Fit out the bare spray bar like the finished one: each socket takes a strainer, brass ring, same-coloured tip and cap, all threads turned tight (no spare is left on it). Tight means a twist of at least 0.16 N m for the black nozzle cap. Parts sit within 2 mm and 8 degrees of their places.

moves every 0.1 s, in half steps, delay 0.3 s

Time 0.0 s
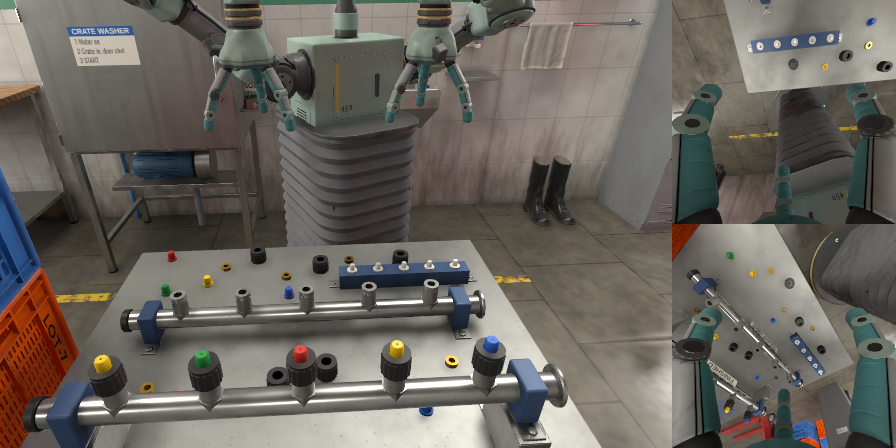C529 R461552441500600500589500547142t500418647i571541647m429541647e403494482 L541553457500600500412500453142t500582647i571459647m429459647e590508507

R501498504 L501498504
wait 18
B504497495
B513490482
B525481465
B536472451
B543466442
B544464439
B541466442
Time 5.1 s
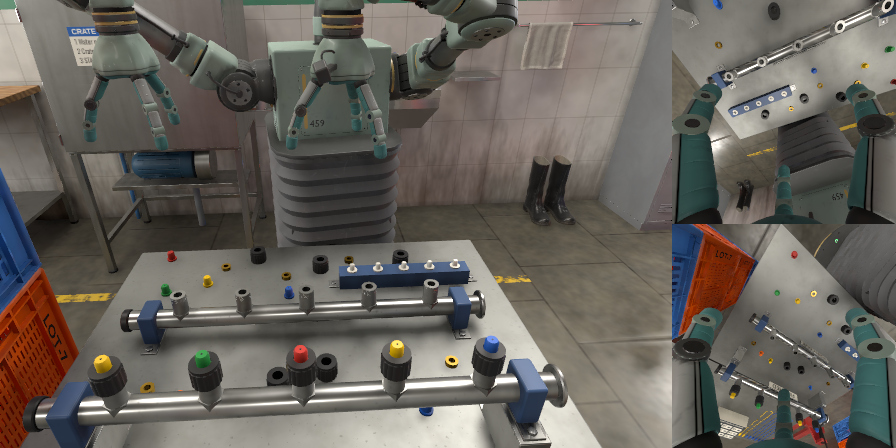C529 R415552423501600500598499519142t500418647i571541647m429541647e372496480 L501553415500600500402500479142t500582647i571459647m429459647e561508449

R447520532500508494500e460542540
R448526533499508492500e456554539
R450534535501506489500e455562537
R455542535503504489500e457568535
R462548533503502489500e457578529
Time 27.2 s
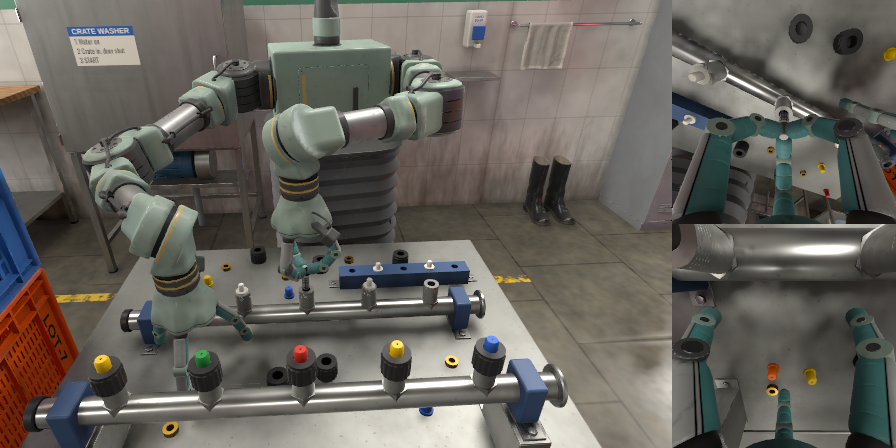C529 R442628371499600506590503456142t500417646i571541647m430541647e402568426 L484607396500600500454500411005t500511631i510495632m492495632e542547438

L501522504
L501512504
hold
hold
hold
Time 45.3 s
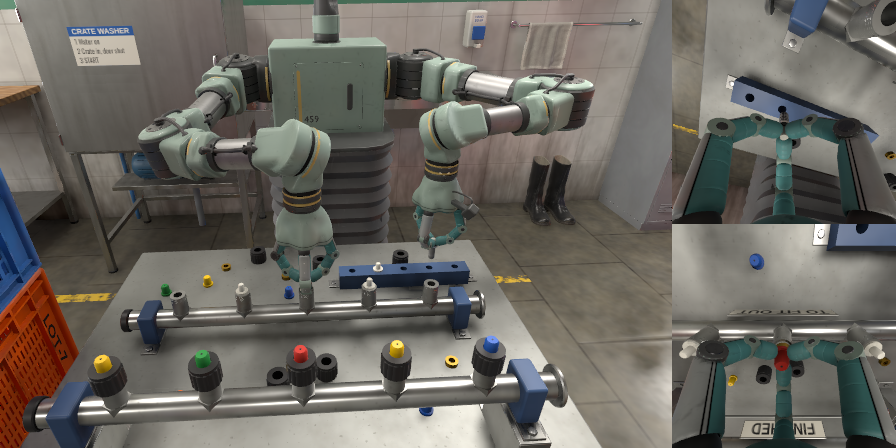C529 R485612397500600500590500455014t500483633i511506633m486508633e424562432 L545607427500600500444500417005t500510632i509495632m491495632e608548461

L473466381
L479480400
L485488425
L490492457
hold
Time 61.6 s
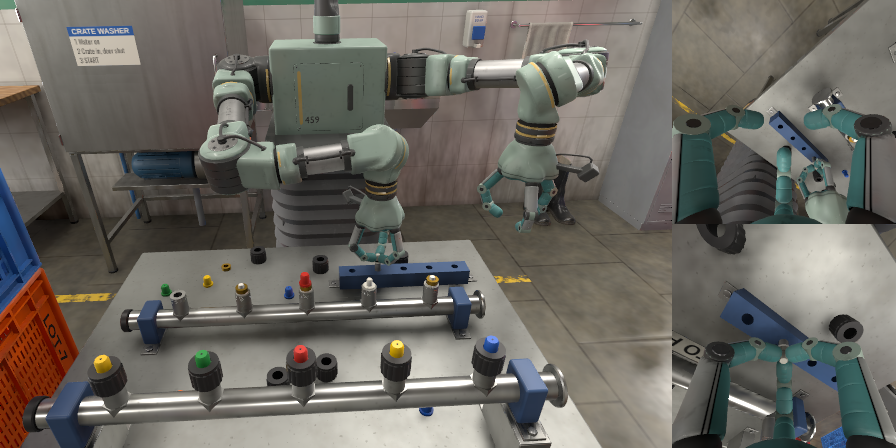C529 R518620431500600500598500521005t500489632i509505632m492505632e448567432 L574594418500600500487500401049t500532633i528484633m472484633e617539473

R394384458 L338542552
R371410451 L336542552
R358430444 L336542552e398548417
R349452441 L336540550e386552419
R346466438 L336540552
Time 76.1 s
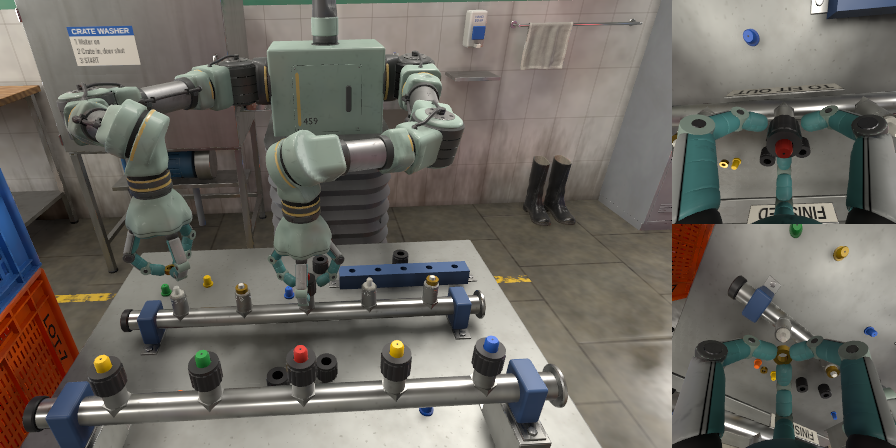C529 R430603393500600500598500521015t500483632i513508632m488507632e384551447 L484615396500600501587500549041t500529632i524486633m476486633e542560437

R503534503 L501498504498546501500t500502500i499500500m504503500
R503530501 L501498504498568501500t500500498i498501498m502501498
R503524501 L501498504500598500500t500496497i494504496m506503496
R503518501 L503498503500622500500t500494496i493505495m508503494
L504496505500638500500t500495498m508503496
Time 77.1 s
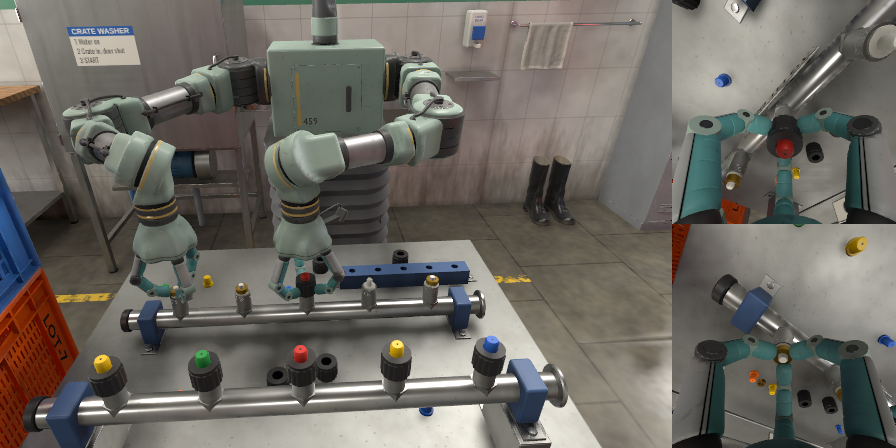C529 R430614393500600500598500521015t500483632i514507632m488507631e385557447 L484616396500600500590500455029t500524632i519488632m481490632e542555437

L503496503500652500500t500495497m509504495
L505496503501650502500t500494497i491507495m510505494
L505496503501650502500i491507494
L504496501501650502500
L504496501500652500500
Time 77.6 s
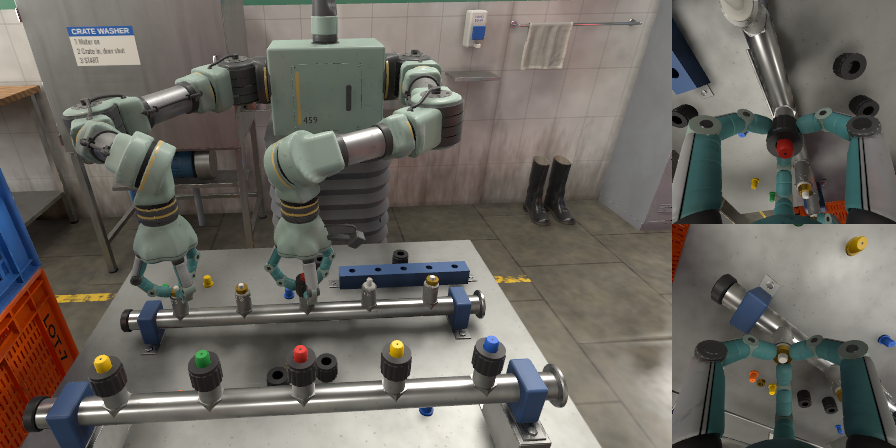C529 R430614393500600500598500521015t500482632i514507632m488507631e385557447 L484616397501600500510500400029t500524632i519489632m481489632e542550437

L503496501498652501500
L503496501498652501500
L503496501500650500500
L502496499500650500500e490492501
L502496499500650500500
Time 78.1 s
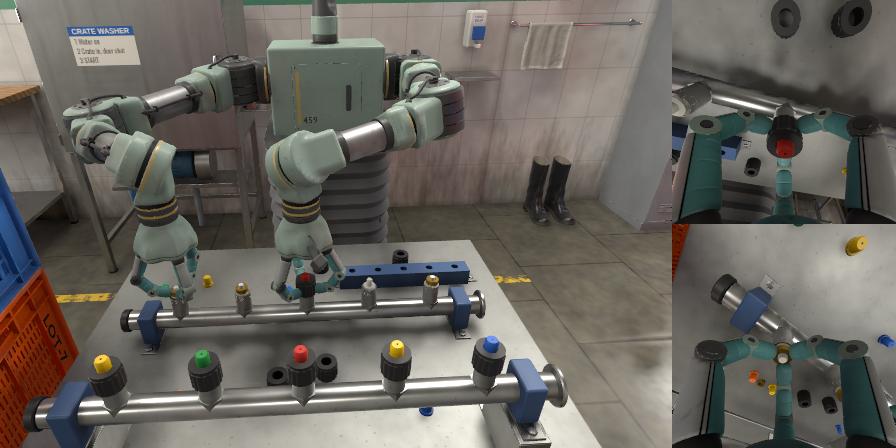C529 R430614393500600500598500521015t500482632i514507632m488507631e385557447 L485616397500600500415500447029t500524632i519489632m481490632e542546437

Rm507494494 L502496499500652500500
L500496500500652500500
L500496500500652500500
L501496502500652500500
L501496502500652500500
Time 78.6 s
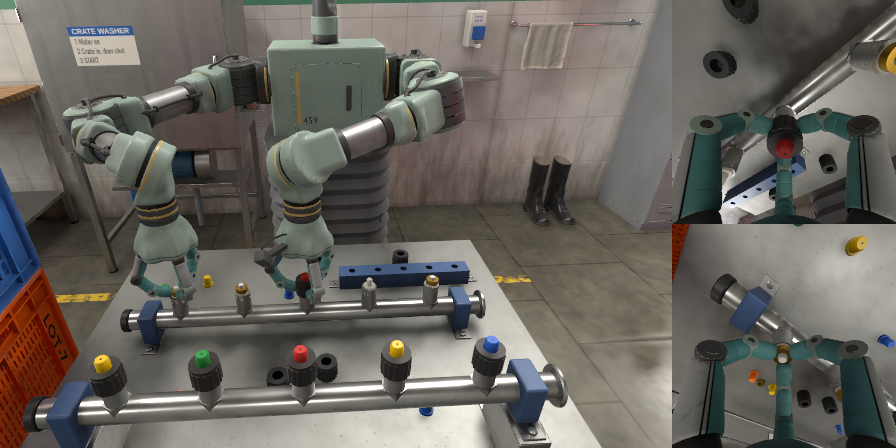C529 R430614393500600500598500521015t500482632i514507632m488507631e385557447 L485616396500600500406500533029t500524632i519489632m481490632e541544437

L501496502500648500500
L499496503500632500500
L499496503500612500500
L501496504500574500500
L501496504500542500500t500493497i492508495
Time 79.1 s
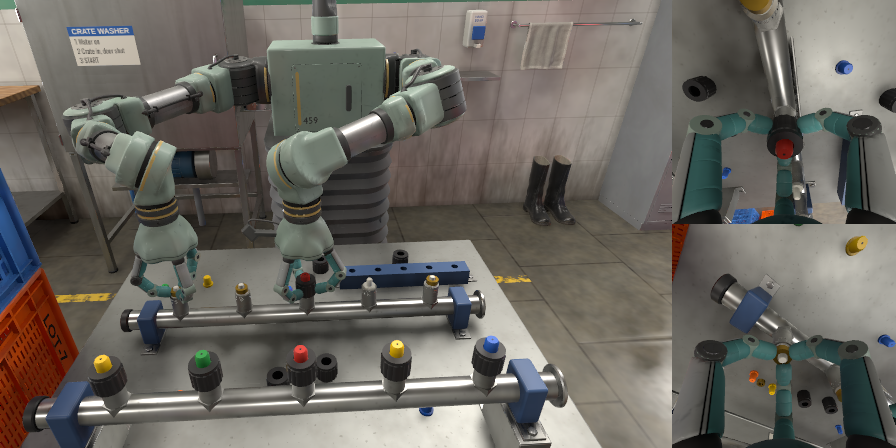C529 R430614393500600500598500521015t500482632i514507632m488507631e385557447 L485616396500600500477500597029t500524632i519489632m481490632e541541437

hold
hold
hold
hold
Rt500505497i493496495m505495496 Lt500495498i493505496m508504496
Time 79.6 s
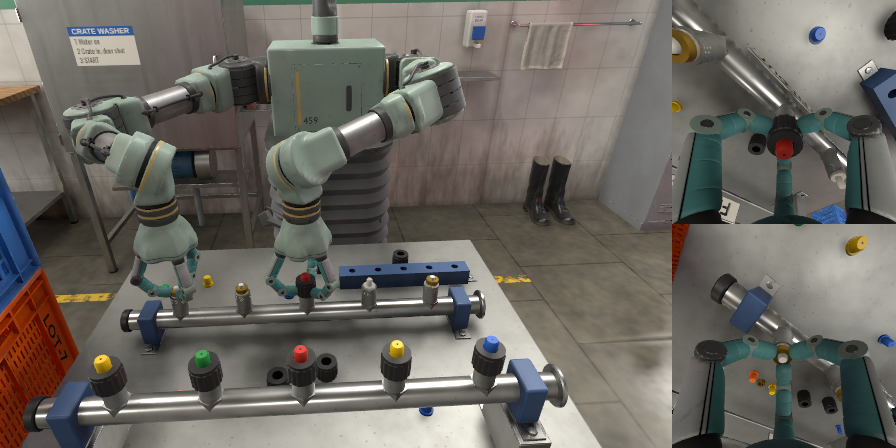C529 R430614393500600500598500521015t500482632i514507632m488507631e385557447 L484616396500600500518500598029t500524632i520490632m482490632e540541437

Rt500502499i498498499m502498499 Lt500498499i498502499m503501499
Rt500499500i501500500m499500500 Lt500501500i501500500m499500500
Rt500498500i502501500m498501500 L501496504t500502500i502499500m498499500
Rt500496500i503502500m497502500 L501496504500498500500t500503500i503499500m497498500
R501494502t500496500i504502500m497502500 L501496504500492500500t500504500i504498500m497498500
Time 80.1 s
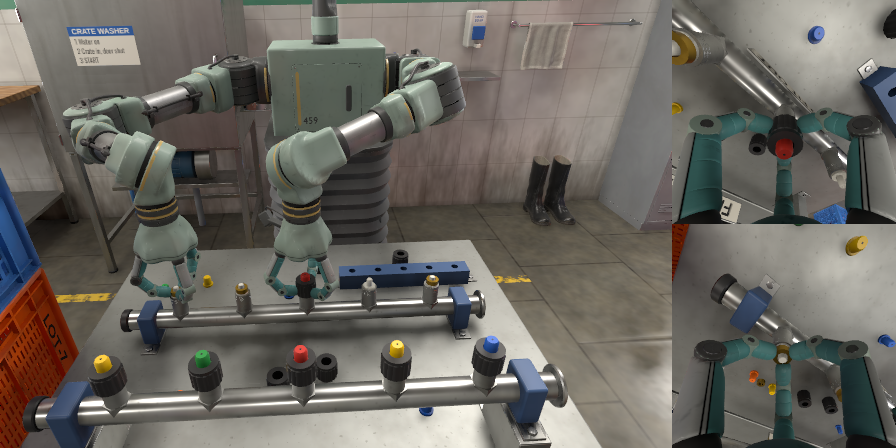C529 R430614393500600500598500521016t500482632i514507632m487507632e385557447 L484616396500600500519500598031t500525632i520489632m481489633e540541437

R501476504t500493500i507504500m492505500 L503496503500468500500m497498499
R502452506t500496500 L503498503500440500500
R502424520i504503501m494504501 L503498503500404500500i501499500m498499500e497516499
R501410542t500500501 L503498503500374500500i500499500
R499442582t500500501 L503498501500352500500t500499500i500499500m499499501
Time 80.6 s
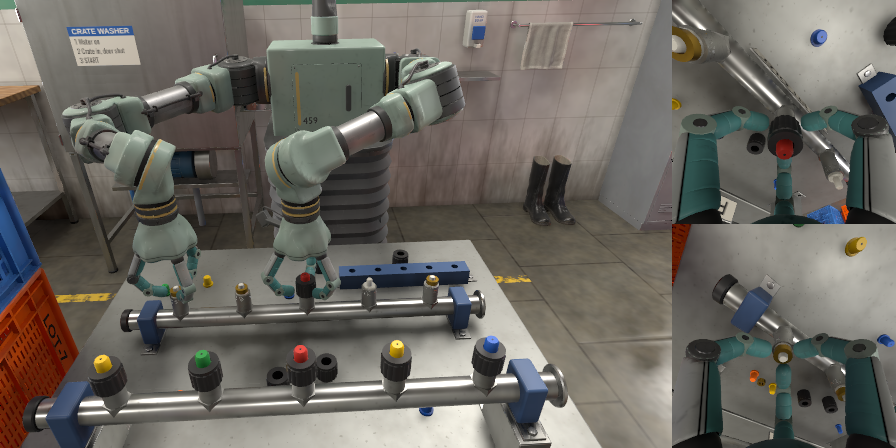C529 R430612393500600500598500521031t500475632i520511632m480511632e385555447 L484616396500600500506500600040t500529633i525487632m477487632e540541437

R498492620 L503496503500342500500t500499500i500499500
R499552641 L501496504498338501500
R497590644 L501498504498338501500e499524496
R499608628 L501498502500338500500
R500610611 L501498504500338500500
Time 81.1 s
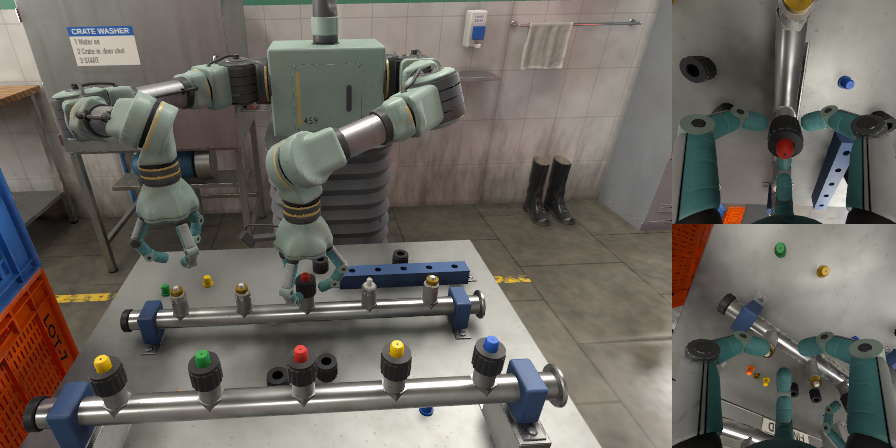C529 R429607411500600500598500521035t500474633i522513633m478513633e376553454 L484616396500600500417500556041t500529633i525486633m476486633e541543437

R501598584 L503498501500338500500
R502580560 L503498503500338500500
R501552535 L503498503500338500500
R502526518 L501496504500336500500
L501498504500336500500
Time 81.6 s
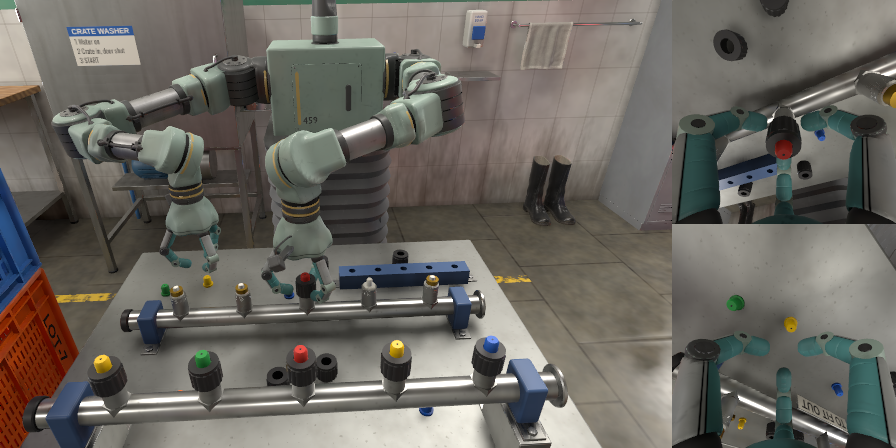C529 R429627429500600500598500521035t500474633i522513633m478513633e368565463 L484616396500600500412500453041t500529633i525486633m476486633e542546437

L501498504500336500500
Re503502497 L503498503500338500500e496528499
L503496501499338498500
L503498501499338498500
L501498504500336500500
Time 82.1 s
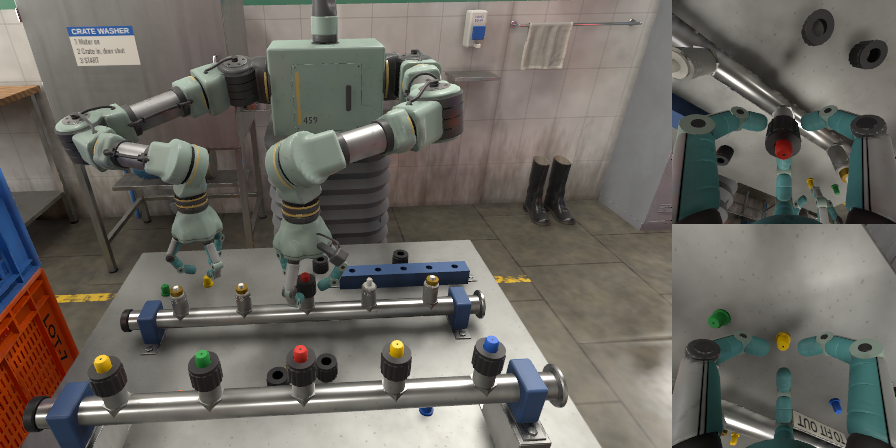C529 R429629430500600500598500521035t500474633i522513633m478513633e368567465 L484616396500600500490500401041t500529633i525486633m476486633e542550437

L501498504500336500500
L501498504500338500500
L503498503500338500500
L503496501500340500500
L501496504500356500500e492528502
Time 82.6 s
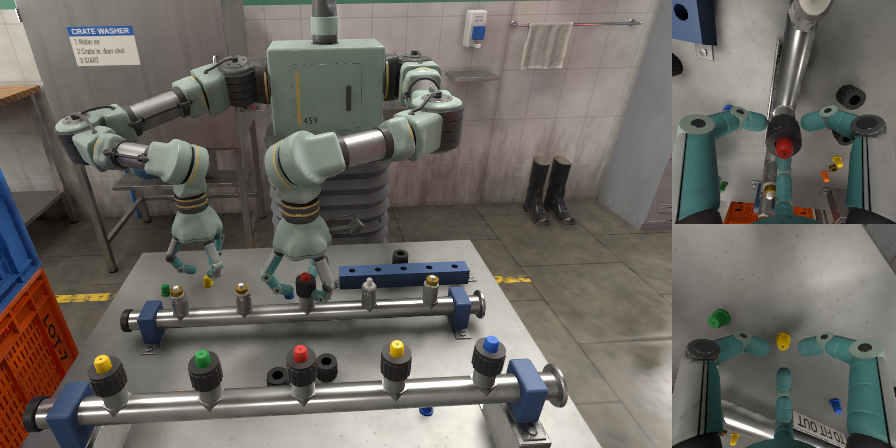C529 R429629430500600500598500521035t500474633i522513633m478513633e368567465 L484616396500600501583500445041t500529633i525486633m476486633e542554437

L503496503500380500500
L501498504500420500500
hold
hold
hold
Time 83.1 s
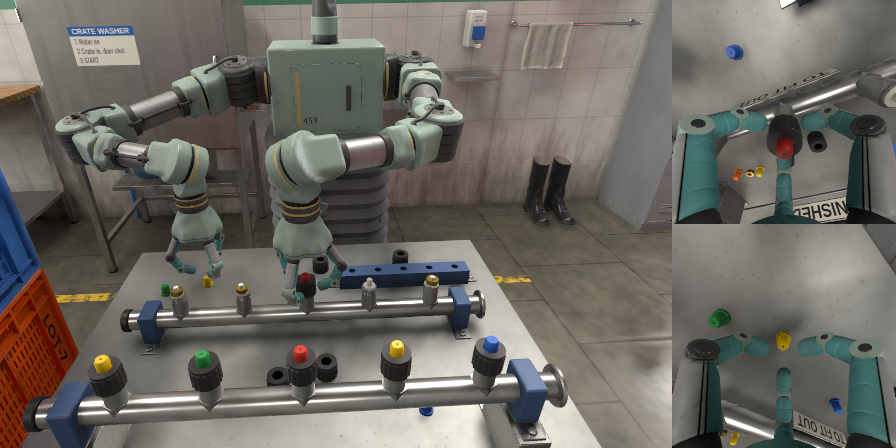C529 R429629430500600500598500521035t500474633i522513633m478513633e368567465 L484616396500600501595500531041t500529633i525486633m476486633e542559437

L503496501500498500500
hold
hold
R501522502t500505500i496498500m504498500 L501498504t500495500i496502500m504502500
R501544502t500506500e504518501 L501498504500504500500
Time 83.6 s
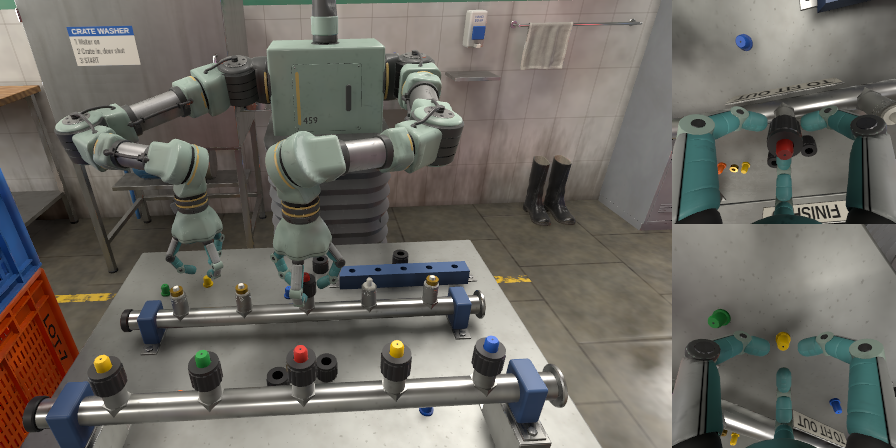C529 R429629430500600500598500521035t500474633i522513633m478513633e368567465 L484616396500600501592500539041t500529633i525486633m476486633e542559437

R501552502i495497500m505498500 L501498504500512500500t500495500i496502500m505503500
R501542502t500504500i495497500m505497500 L501498504500526500500t500501500i496503500m505503500
R503524501t500503500i495497500m504497500 L501496504498548501500t500502500i496503500m505503500
Rt500503500i495497500m504497500 L501498504498572501500t500501500i499500500m501500500
Rt500504500i495497500m505497500 L503498503500602500500t500497498i496502497m505502497
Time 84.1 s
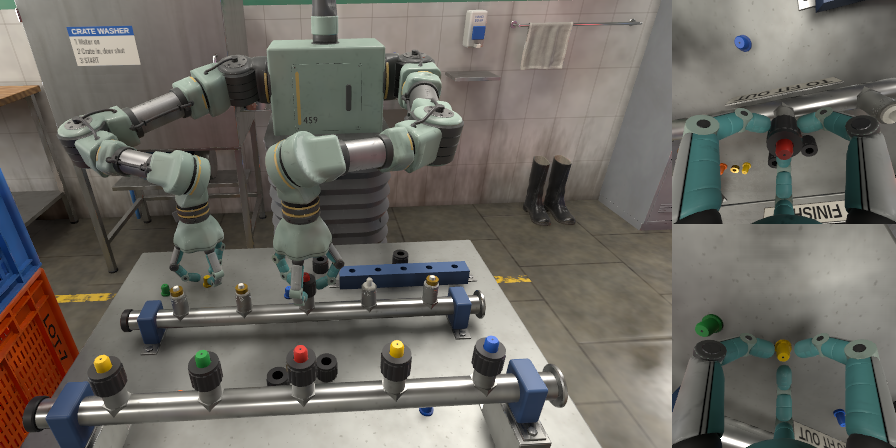C529 R429636430500600500598500521024t500480633i517510633m482510633e368570465 L484616396500600501594500534032t500525633i521488633m480488633e542559437

Rt500504500i495497500m505498500 L503498503500628500500t500493497i492505495m509504494
Rt500504500i495497500m505498500 L503498503500646500500t500492496i490507493m512506492
R501496502t500501498i496498497m503498497 L503496503500656500500
R500482500t500503496i494497495m505496495 L503496503500658500500t500496498i494504496m508503496e498482501
R500466494t500504496i494497494m506496495 L503496503500660500500t500495498i493505496
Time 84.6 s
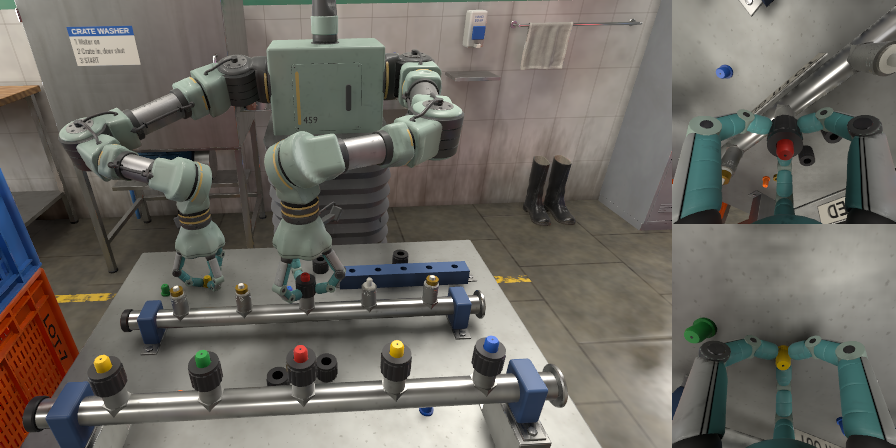C529 R429637430500600500598500521014t500484634i512507634m487508634e369570465 L484616397500600500595500469029t500524632i519489632m481490632e542555437

R502440474i494497495 L505496503500660500500t500494497i491505494m510504494
R503422451t500506497i493497495m507496495 L505496503500660500500t500495497i492505495m508504495
R505410423t500506496i492496494m508496494 L505496503500660500500i491506494m509505494
R504404402 L504496501501660502500t500494497i490506494m511506494
R505400389t500507495i491495493m509494493 L503496501501660502500
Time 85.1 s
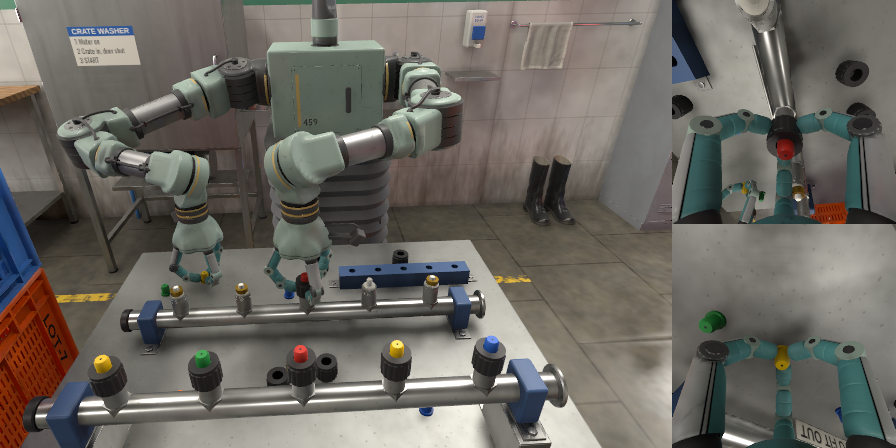C529 R429631427500600500598500521014t500483633i512507633m487507633e369568463 L484616397501600500519500402029t500524632i519488632m481490632e542551437

R503402386 L503496501501660502500m511505494
R503408390t500508495i489494492m511494492 L503496501500660500500
R503416398 L503496501498660501500
R502430415 L503496501498660501500
R502444434 L503496501500660500500
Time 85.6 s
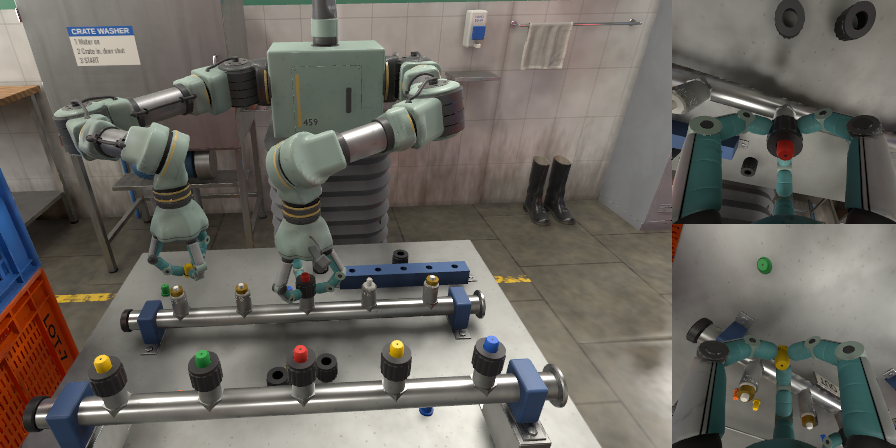C529 R429611404500600501598500521014t500483633i512507633m487507633e377557453 L485616397500600500417500444029t500524632i518488632m481490632e542547437

R502464460 L503496501500660500500
L500496500500660500500
R502490493 L501496502500660500500
L501496502500660500500
L501496502500660500500
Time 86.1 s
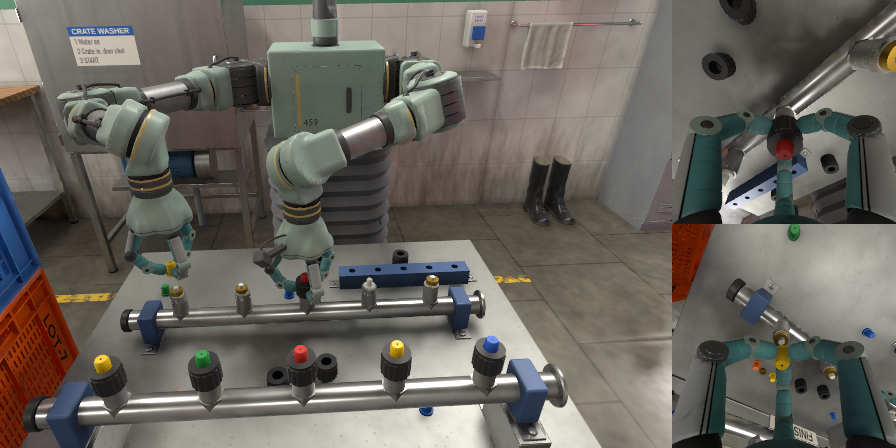C529 R430603393500600500598500521014t500483633i512507633m487507633e384550447 L485616396500600500411500546029t500524632i518488632m481490632e541544437

L501496502500658500500
L501496502500642500500
L501496502500618500500
L501496504500580500500
Rm510493492 Lt500496498i494504497m508503496
